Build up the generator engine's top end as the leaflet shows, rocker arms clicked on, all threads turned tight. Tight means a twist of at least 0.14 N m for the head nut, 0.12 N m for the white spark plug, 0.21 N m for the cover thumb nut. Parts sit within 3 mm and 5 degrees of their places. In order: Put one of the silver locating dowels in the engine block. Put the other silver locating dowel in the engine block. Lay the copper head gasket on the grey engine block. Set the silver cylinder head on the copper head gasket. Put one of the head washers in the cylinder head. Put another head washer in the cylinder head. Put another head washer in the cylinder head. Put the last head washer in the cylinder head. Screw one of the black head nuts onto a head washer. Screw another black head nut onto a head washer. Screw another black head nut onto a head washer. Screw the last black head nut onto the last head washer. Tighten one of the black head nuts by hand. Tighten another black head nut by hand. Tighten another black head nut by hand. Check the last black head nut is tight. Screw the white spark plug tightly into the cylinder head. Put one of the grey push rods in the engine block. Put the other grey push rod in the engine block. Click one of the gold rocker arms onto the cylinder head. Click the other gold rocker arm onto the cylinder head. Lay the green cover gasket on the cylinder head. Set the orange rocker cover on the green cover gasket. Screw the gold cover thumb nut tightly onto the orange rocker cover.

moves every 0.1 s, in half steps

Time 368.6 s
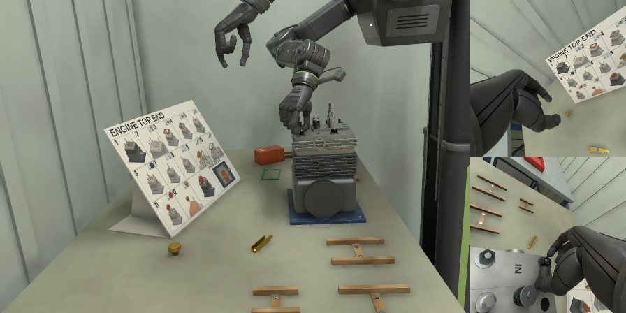C516 R537559493500600500440500420011t514523590i515556591m506537561r491534553l482533548e541510587 L501512474500600500600500490014t512479604i513441606m505463562r492467555l482467550e567472409

R501470502r500500502
R497462512
R487462525
R467468553500498500500
R449474579500496500500
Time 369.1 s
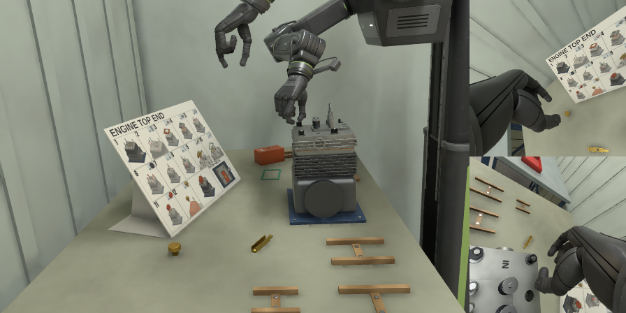C516 R534552497500600500440500420012t514522590i514557592m506536562r491534555l482533550e539507590 L501512474500600500600500490014t512479604i513441606m505463562r492467555l482467550e567472409

R433476606500494500500
R423478622500492500500
R416476630500492500500e515442618
R413476634500492500500e521438612
R413474634500494500500e527436605
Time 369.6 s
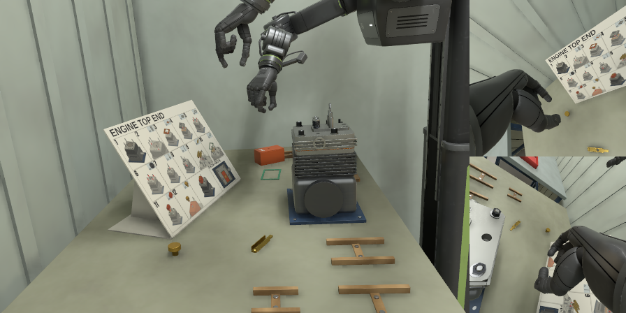C516 R517548521500600500445500417012t514522590i514557592m506536562r491534555l482533550e541498613 L501512474500600500600500490014t512479604i513441606m505463562r492467555l482467550e567472409

R412476635500494500500
R412474635500494500500
R412474635500494500500
R411474635500494500500
R411476635500494500500
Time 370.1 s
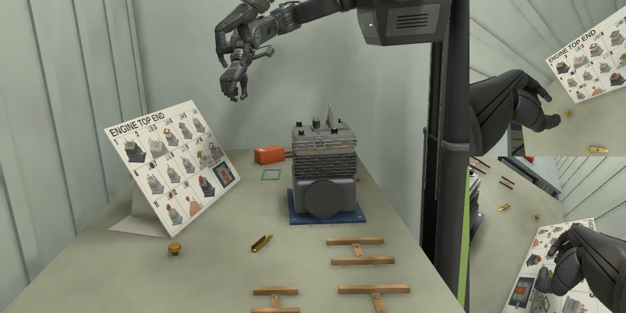C516 R499543547501600500448500414012t514522590i514557592m506536562r491534555l482533550e547487630 L501512474500600500600500490014t512479604i513441606m505463562r492467555l482467550e567472409

R411476633499492502500
R413476634501492502500
R413476634501492502500
R415476634502492501500
R419478627500492500500
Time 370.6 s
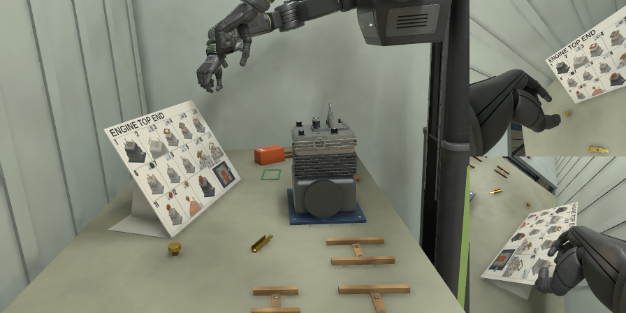C516 R481539574501600500453500412012t514522590i514557592m506536562r491534555l482533550e551485635 L501512474500600500600500490014t512479604i513441606m505463562r492467555l482467550e567472409

R427480615
R444484590499496502500
R460488563501496502500
R479492538
hold
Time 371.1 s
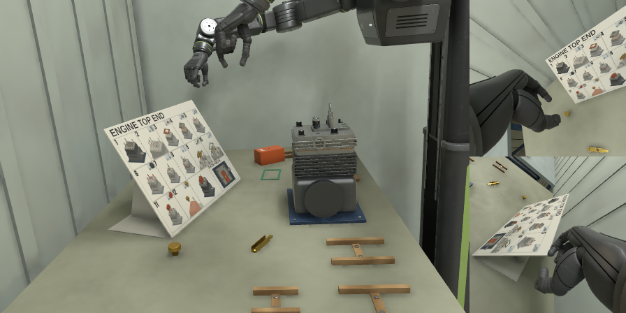C516 R470536589500600500456500410012t514522590i514557592m506536562r491534555l482533550e549486632 L501512474500600500600500491014t512479604i513441606m505463562r492467555l482467550e567472409

hold
hold
hold
hold
B498504498
B493510495
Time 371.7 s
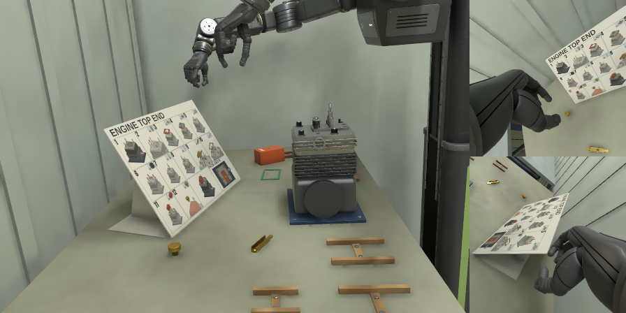C516 R471537589500600500455500410012t514522590i514557592m506536562r491534555l482533550e549486632 L501512474500600499600500490014t512479604i513441606m505463562r492467555l482467550e567472408

B488517492
B484524489
B480531486
B476537483
B472543481
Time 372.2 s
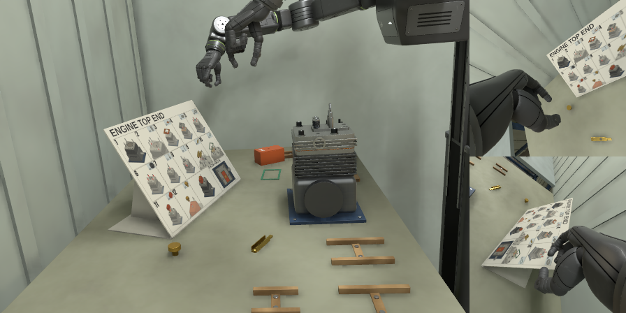C516 R483536580500600500451500413012t514522590i514557592m506536562r491534555l482533550e562486620 L507512463500600500599500485014t512479604i513441606m505463562r492467555l482467550e570472396

B470547478
B467551476
B465555475
B463558474
B463559473
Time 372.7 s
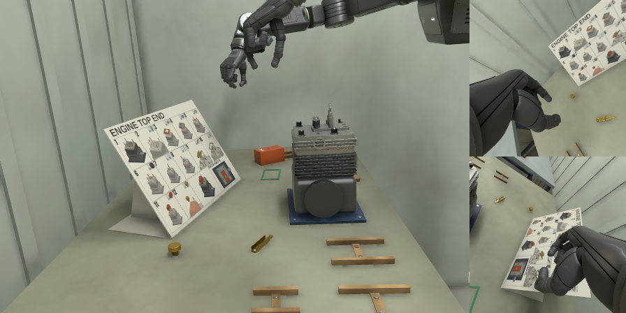C516 R503536561500600500443500418012t514522590i514557592m506536562r491534555l482533550e585486595 L516512443500600500597500476014t512479604i513441606m505463562r492467555l482467550e572472371

B462560472
B462560472
B463558473
B464556474
B465554475
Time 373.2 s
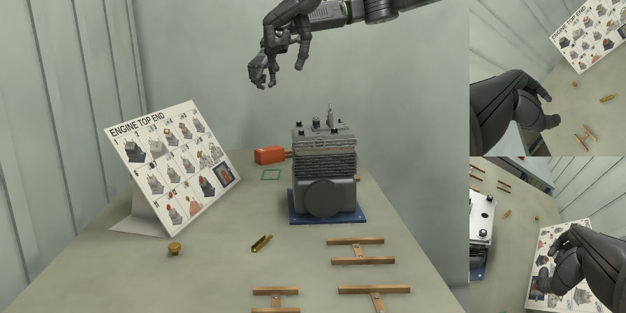C516 R523536539500600500435500424012t514522590i514557592m506536562r491534555l482533550e608486564 L524512420500600500594500466014t512479604i513441606m505463562r492467555l482467550e572472343

B468550477
B471545479
B474540481
B477535484
B482528487
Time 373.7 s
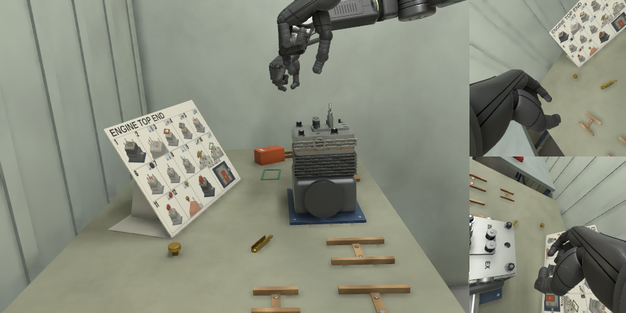C516 R535536522500600500430500429012t514522590i514557592m506536562r491534555l482533550e623486540 L528512403500600500591500460014t512479604i513441606m505463562r492467555l482467550e570472322

B486521490
B490514493
B495508497
hold
R501500502
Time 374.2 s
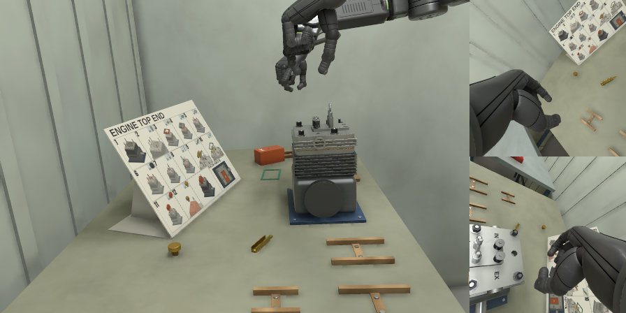C516 R538536518500600500429500430012t514522590i514557592m506536562r491534555l482533550e626486532 L529512399500600500591500458014t512479604i513441606m505463562r492467555l482467550e569472316

hold
hold
hold
hold
hold
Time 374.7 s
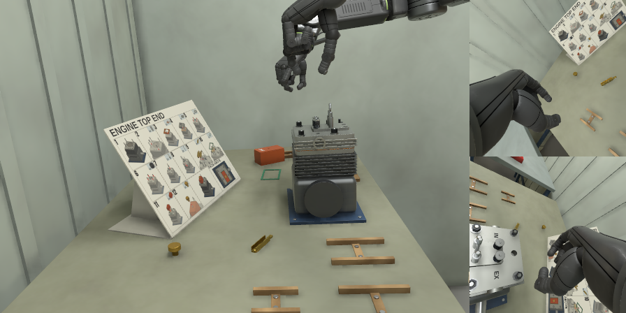C516 R538536518500600500429500430012t514522590i514557592m506536562r491534555l482533550e627486532 L529512399500600500591500458014t512479604i513441606m505463562r492467555l482467550e570472316

hold
R502502501
R504512501
R506528502
R505552505
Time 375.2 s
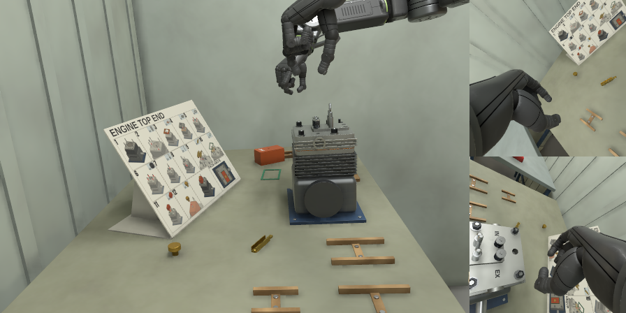C516 R538539518500600500429500430012t514522590i514557592m506536562r491534555l482533550e627487532 L529512399500600500591500458014t512479604i513441606m505463562r492467555l482467550e570472316

R506570508
R504570507
R505558505
R503536503
hold
